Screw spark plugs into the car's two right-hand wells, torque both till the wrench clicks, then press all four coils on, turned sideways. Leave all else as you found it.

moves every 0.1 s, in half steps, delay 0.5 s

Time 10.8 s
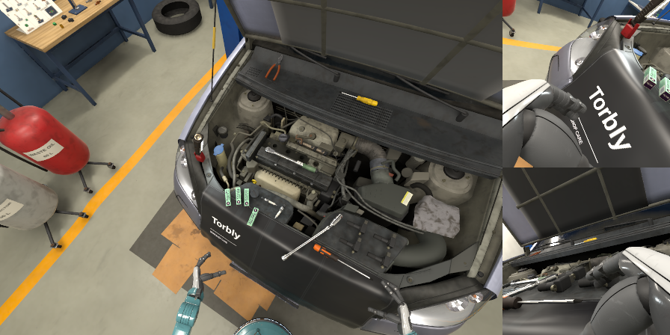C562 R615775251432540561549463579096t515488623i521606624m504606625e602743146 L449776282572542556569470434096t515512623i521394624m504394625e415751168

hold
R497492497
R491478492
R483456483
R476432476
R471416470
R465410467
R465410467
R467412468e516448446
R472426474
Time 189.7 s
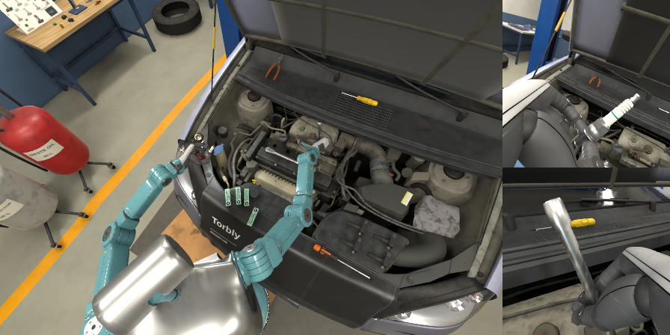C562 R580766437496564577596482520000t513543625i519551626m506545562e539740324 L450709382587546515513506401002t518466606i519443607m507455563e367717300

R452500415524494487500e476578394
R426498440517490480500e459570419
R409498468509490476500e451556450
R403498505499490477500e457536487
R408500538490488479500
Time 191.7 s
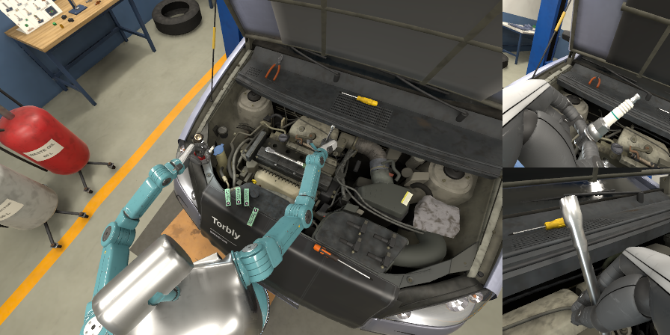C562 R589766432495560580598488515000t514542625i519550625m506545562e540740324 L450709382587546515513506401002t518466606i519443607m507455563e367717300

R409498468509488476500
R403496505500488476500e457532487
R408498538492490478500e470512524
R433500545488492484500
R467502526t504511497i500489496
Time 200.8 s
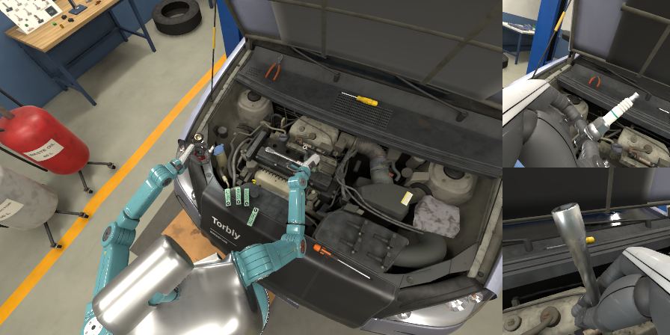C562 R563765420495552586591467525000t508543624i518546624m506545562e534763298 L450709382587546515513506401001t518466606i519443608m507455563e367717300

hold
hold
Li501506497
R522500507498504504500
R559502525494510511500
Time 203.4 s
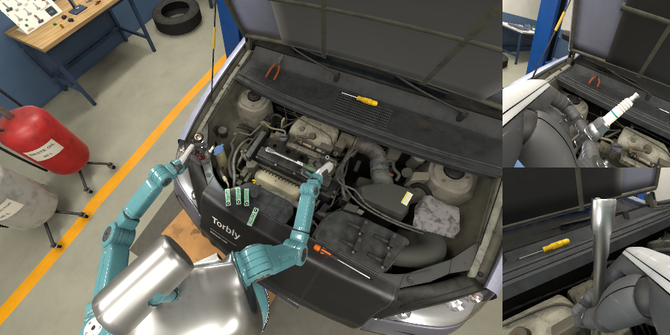C562 R576765408495541591595475517000t509542625i517546624m506545562e533765292 L450709382587546514513506401001t518466606i519443608m507455563e367717300

hold
hold
R519500540491502505500
R542500572481506509500
R569500570482512513500
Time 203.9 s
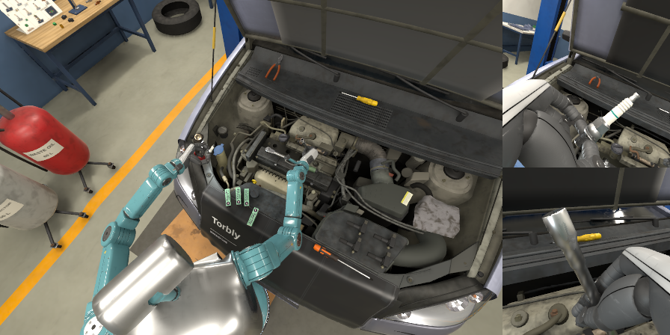C562 R562766424495555583591467527000t508543624i517547624m506545562e530761307 L450709382587546515513506401001t518466606i519443608m507455563e367717300

R588500543488514516500
R599500507496516520500
R601502476504516520500
R584504445513512518500e542504460
R564504428517508514500t503515495e544534429
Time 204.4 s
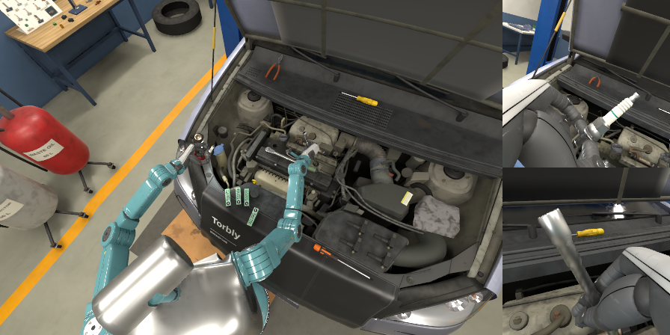C562 R566766432495561579592472527000t508543624i517547624m506545562e531755316 L450709382587546515513506401001t518466606i519443608m507455563e367717300

R538504446514504507500e528532444
R516502476e510514475
Re502502493
R500500497499500498500
hold
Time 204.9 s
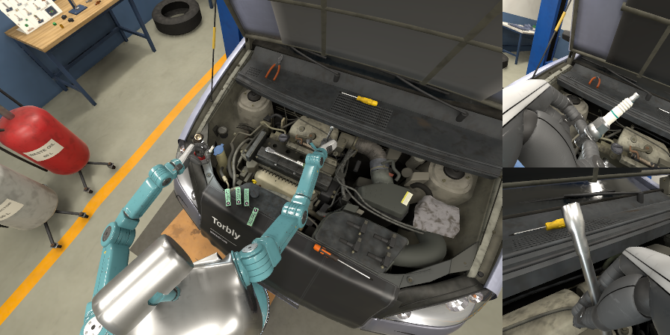C562 R589765432495560580598488515000t510541625i517547624m506545561e537743324 L450709382587546515513506401001t518466606i519443608m507455563e367717300

hold
R502500477504498499500
R501500456509498498500
R497502444513498497500
R489500448512498495500
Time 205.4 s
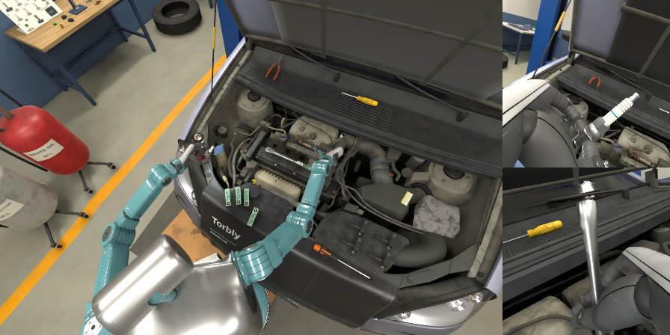C562 R593765426495555584599491512000t511539626i517546624m506545561e540746317 L450709382587546515513506401001t518466606i519443608m507455563e367717300

R492500467507498496500
R498500486 Lt500495498i501507496
hold
hold
R487498482502496493500
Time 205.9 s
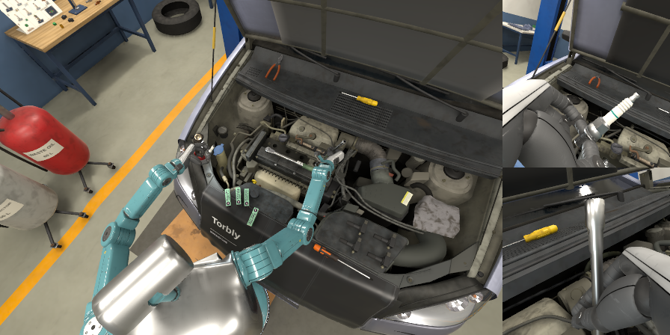C562 R593765419495549587599490512000t511539626i517546624m506545561e541752309 L450709382587546514513506401001t518466606i519443608m507455563e367717300

R473498466508496491500
R463500461509496489500e482534449
R462498469506494489500e483528459
R474498483e489516475
Re498506491
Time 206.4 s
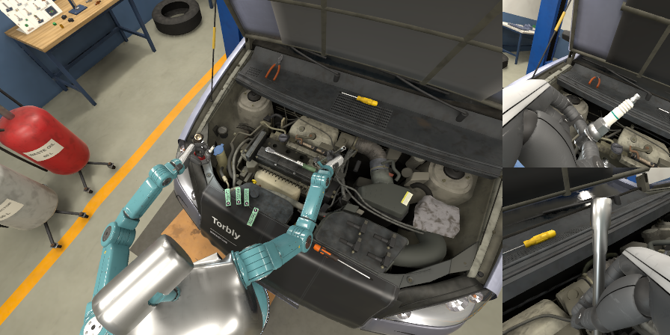C562 R592765415495546589599489512000t511539626i517546624m506545561e540756304 L450709382587546515513506401002t518466606i519443607m507455563e367717300

R499498498500500497500
hold
R500498500
R497498500
R479498494499498493500
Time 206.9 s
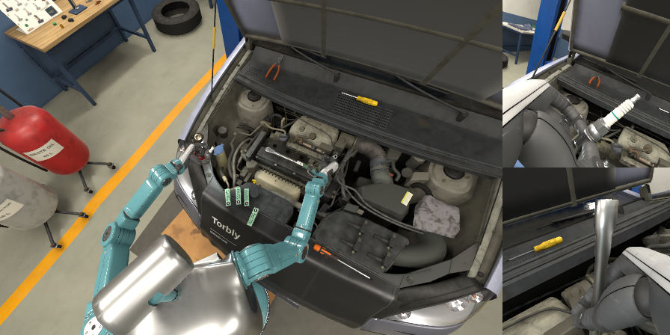C562 R584765408494541591597482514000t510540625i517546624m506545562e536763294 L450709382587546514513506401002t518466606i519443607m507455563e367717300

R460498490501496489500
R449498497501494486500
R450498504499494487500
R469500504
hold
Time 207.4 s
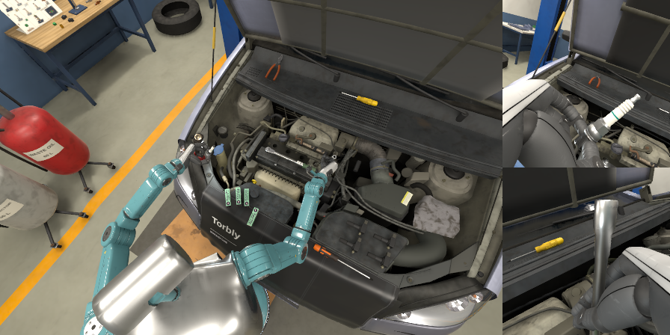C562 R583765408495541591597481514000t509540625i517546624m506545562e535763294 L450709382587546515513506401002t518466606i519443607m507455563e367717300

hold
R500498500499500498500
hold
hold
R479500510498498494500e498498504
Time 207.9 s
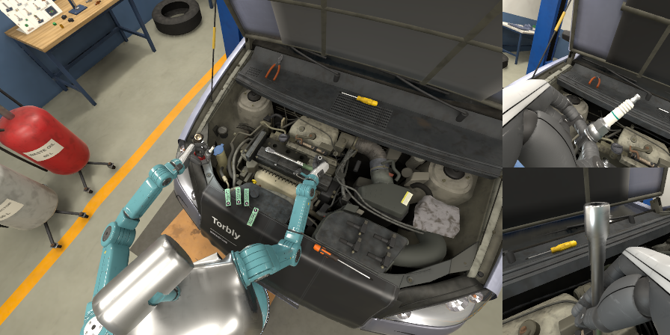C562 R573765407495541591594473518000t508542625i517546624m506545562e529768292 L450709382587546515513506401002t518466606i519443607m507455563e367717300

R462500520495496491500e492500512
R457500530492494491500 Lt501494497i501506498
R464500534491496492500
R480498523493498492500t505514496
hold
hold
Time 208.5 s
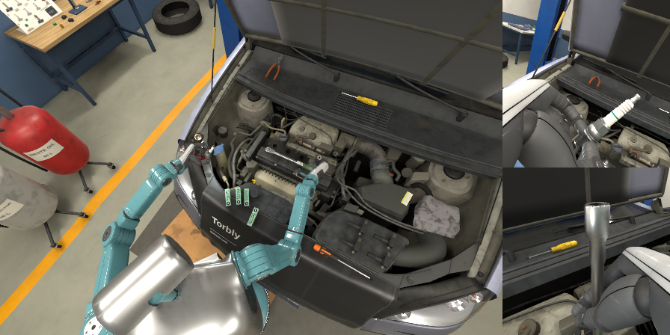C562 R572765408495542591594471519000t508542624i517546624m506545562e529767292 L450709382587546515513506401002t518466606i519443607m507455563e367717300

hold
R492500521494498500500
R485500540489498496500
R487500552486498496500
R492500549486500499500
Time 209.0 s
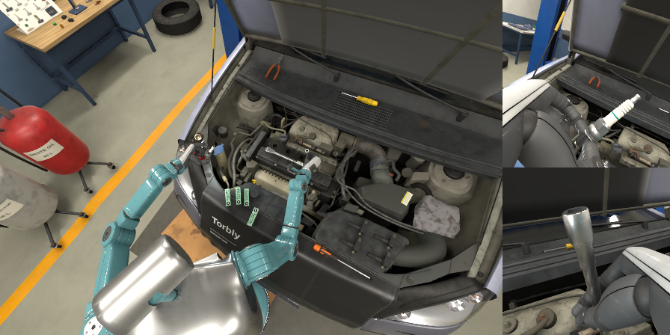C562 R564765414495547588591466523000t508543624i517546624m506545562e527767297 L450709382587546515513506401002t518466606i519443608m507455563e367717300

R489502545t508513496
hold
hold
hold
hold
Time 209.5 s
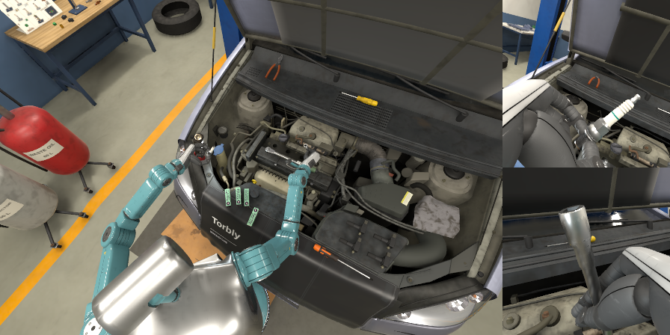C562 R564765419496554584591467525000t508543624i518546624m506546560e527765302 L451709381587546515513507401002t518466606i519443608m507455563e367717300

hold
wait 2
Rt507514496i502493497
hold
Rt506513496
Ri500494497
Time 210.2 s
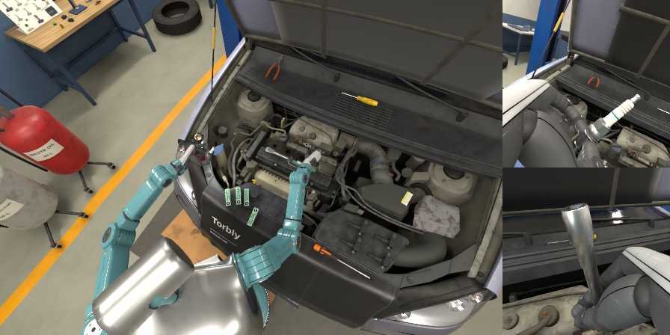C562 R565765420495555583591468526000t509541625i518545624m505545558e529763304 L451709381587546515513507401002t518466606i519443608m507455563e367717300

Ri500494497
Ri500495497
Rt504511496
hold
R477504531499500498500i499496498
R479504516503500500500
R486504502507502502500
R495502494507502502500i499496498
R502502493504504502500
R503502497i499496498
Rt502508497
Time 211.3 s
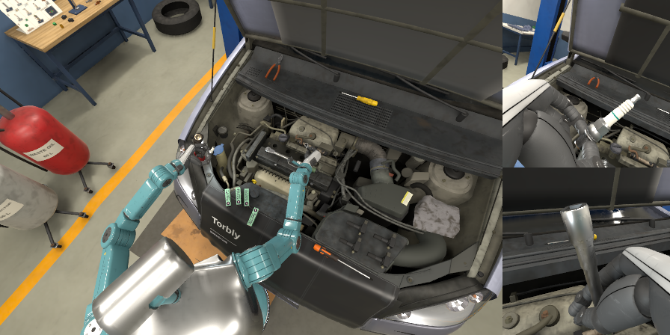C562 R565765420495555584591467527000t511543624i522544623m505544557e529763304 L451709381587546515513507401002t518466606i519443608m507455563e367717300

hold
Rt502507497
R502502499500500500500
R502502499i499497498
hold
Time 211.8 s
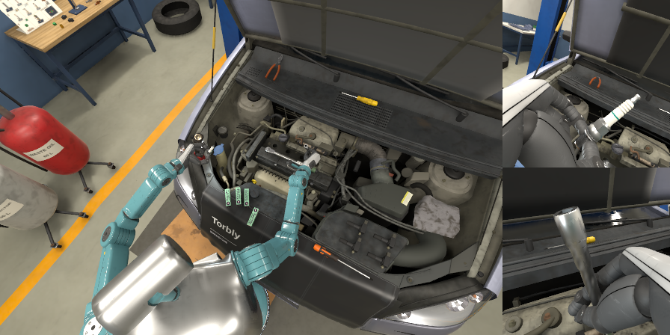C562 R564765418495550587591467524000t511545623i523545623m506545561e527765301 L450709382587546515513506401002t518466606i519443608m507455563e367717300

Rt501505498i499498499
Rt501504498
R507498502498500501500t501500499i499500500m500500502
R512494505500502503500t501491501i498508502m500498506
R522486507500504506500t501484502i497517503m500500507e519486510
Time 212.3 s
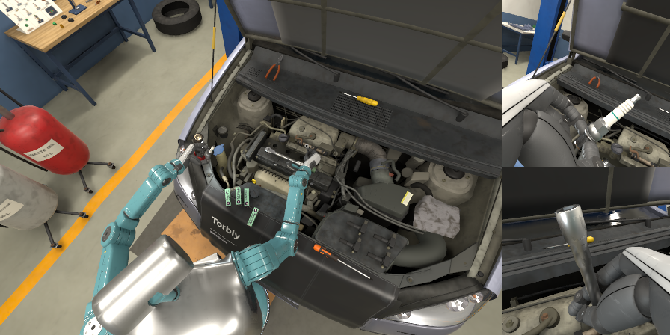C562 R564765417495550587591467524000t511547622i523544623m506545562e527765301 L450709382587546515513506401002t518466606i519443608m507455563e367717300

R531480508499504508500t501484502i497518503m500499509
R535474509505506512500t503488501m500500507
R536470511512510516500t503494501i498504501
R532466509521512521500t503499501i499500500
R529466509530514525500t502502501i498499500
R524466506530514525500t502504500
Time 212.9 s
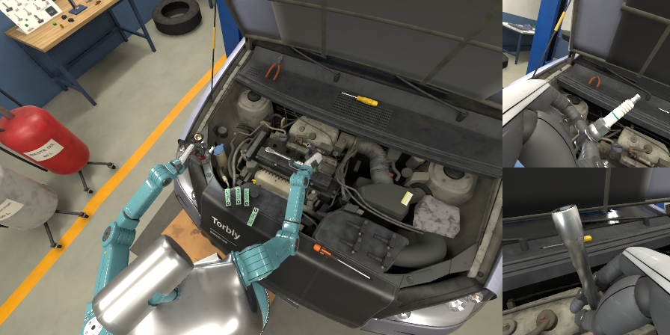C562 R567764418495550586593470523000t511539623i521552625m506544567e529764302 L450709382587546515513506401002t518466606i519443608m507455563e367717300

R517466504527512522500t502504500
R510466499522508516500t502504499i499499499
R506468498516506510500
R502468496514504507500t501503500i499499500
R500468497514502507500t500502500
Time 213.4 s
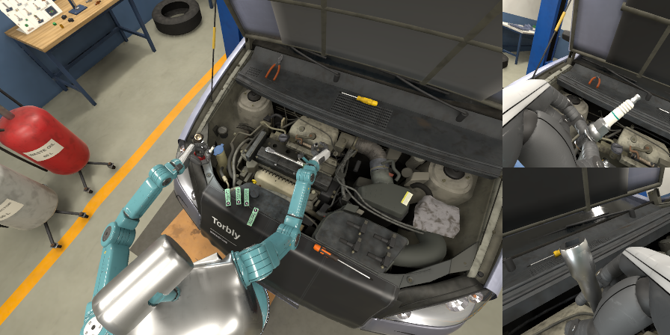C562 R576755421496537593598483511010t515528625i518563626m506544574e528762308 L450709382587546515513506401002t518466606i519443608m507455563e367717300

R500470497512502505500
R500472497511502506500t499501500
R500476497510502505500
R500480497507502502500t500501500
R499490498m500499499e504500499
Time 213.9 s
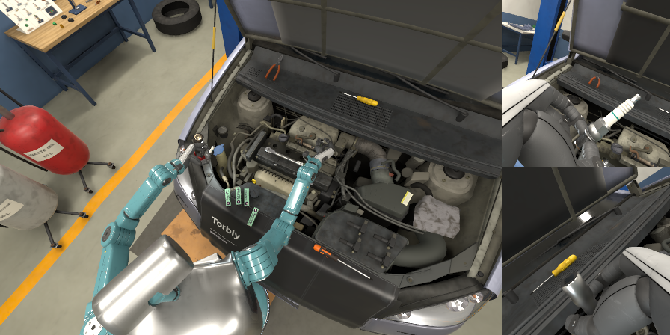C562 R578746421499518598600496502005t517533624i516562626m506544574e522762313 L450709382587546515513506401002t518466606i519443608m507455563e367717300

R500492500501500502500e507498496
hold
Rt500503499m500498499
R499496498t500504499i500497500m500499499
Rt500503499i500493499
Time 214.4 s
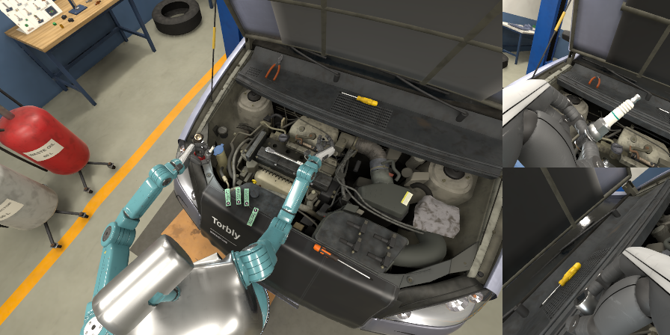C562 R579740421500509600600500500006t515532625i516561626m506544575e520762314 L450709382587546515513506401002t518466606i519443608m507455563e367717300

Rt500502500
Ri501494500m500499500
Ri501496500
Rt501505499i501496500
Rt502517495i502488495m500500498
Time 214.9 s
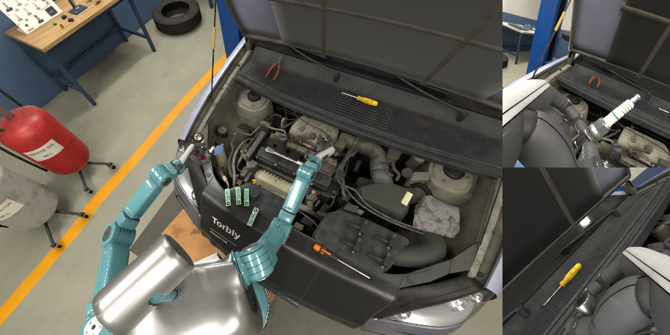C562 R579739421500509600600500500006t515531625i516560626m506544575e520761314 L450709382587546515513506401002t518466606i519443608m507455563e367717300

Rt504531488i504476487m500500497
Rt506541479i507468477
Rt505534483i505479484m500500497
Rt505532484i504482487
Rt506534482i505481485m500500497
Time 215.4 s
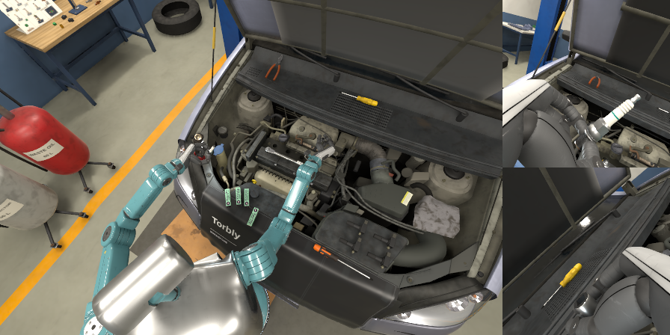C562 R579739421500508600600500500002t514530625i517552626m506544575e520761314 L450709382587546515513506401002t518466606i519443608m507455563e367717300

R506498500t506532483i505481486m500500497
R512498508t506531484i505483487
R518498511t506527486i505486489m500500497
R518498511t505524488i505488491m500500497
R511500506t504521490i504490493
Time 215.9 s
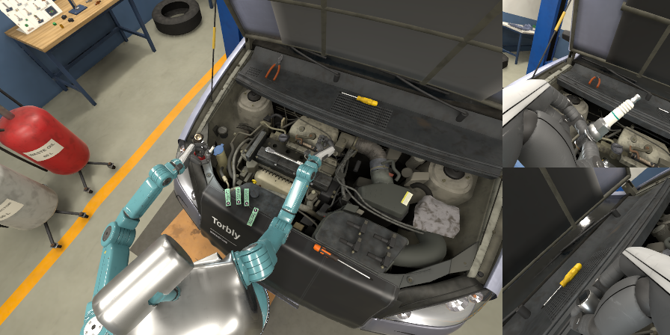C562 R578739421500509600600500500000t513536623i518542621m506548573e520761314 L450709382587546515513506401002t518466606i519443608m507455563e367717300

Rt504516492i503492495
Rt503513494i504495497
Rt503510495i504497498
R500498500t502507497i502500500m500499499
Rt501508497i498500500
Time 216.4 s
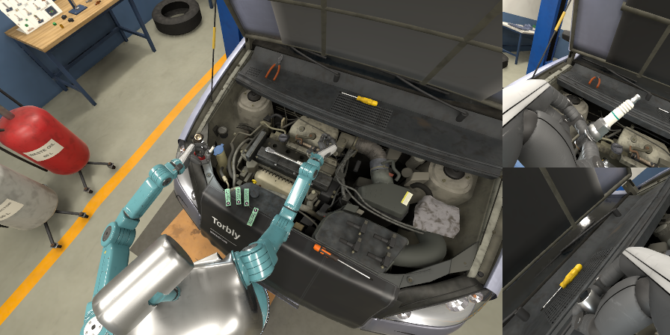C562 R582739423500508600600501500000t512537622i518544620m506550570e522759316 L450709382587546515513506401002t518466606i519443608m507455563e367717300

Rt501506497i498501500
Rt501506498m500499499
Rt501505498
Rt501504499
Rt500499500i499504502m500498500
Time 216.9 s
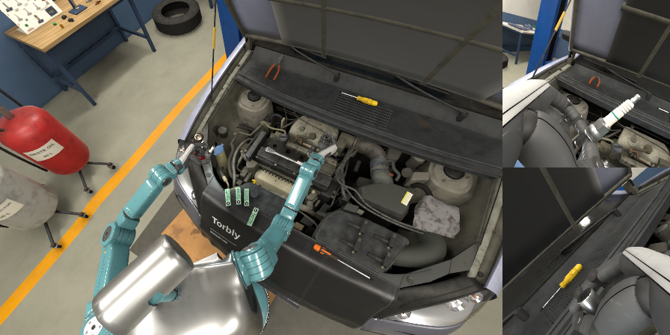C562 R582739424500509600600500500000t514538620i523546620m506550569e522759316 L450709382587546515513506401002t518466606i519443608m507455563e367717300

Rt500492502i498514504m501496503
Rt500487503i497521505m501494505
Rt500489503
Rt501495503i498508502m500497503
Rt502500502i499501500
Rt501503501i498498500
Rt501504500
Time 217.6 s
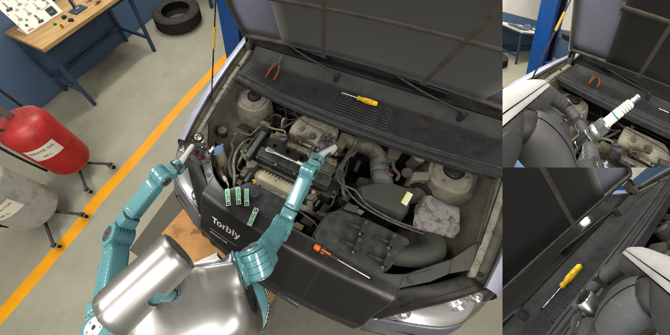C562 R582739424500509600600500500003t513533621i520556624m506547571e522759316 L450709382587546515513506401002t518466606i519443608m507455563e367717300

R500502500t500505500i498498500m500500499
Rt501505499
R500502500t501505499
Rt501505499
Rt500505499
